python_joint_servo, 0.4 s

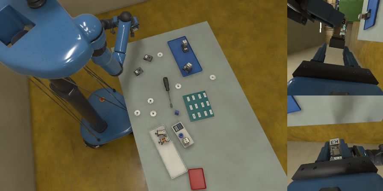R joints -24 7 112 0 -94 -35, 512 -23 1006, 39 17 -91, -80 54 -24, 34. L joints 0 1 74 114 -58 -35, 555 44 1003, 60 -78 20, 25 -5 -97, 54. Torso joints 776. Base. Camera -226 -864 2294, 26 32 -91, 63 -77 -9
right.servo_j([-0.419, 0.126, 1.959, 0.002, -1.646, -0.603])
right.gripper.move(0.034)
left.servo_j([0.002, 0.018, 1.293, 1.985, -1.020, -0.618])
left.gripper.move(0.054)
torso.move(0.776)
base.move(0.000, 0.000, 0.000)

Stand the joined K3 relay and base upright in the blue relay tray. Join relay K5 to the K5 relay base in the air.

right.servo_j([-0.385, 0.083, 2.010, -0.002, -1.663, -0.652])
right.gripper.move(0.000)
left.servo_j([0.042, 0.038, 1.276, 1.952, -1.042, -0.558])
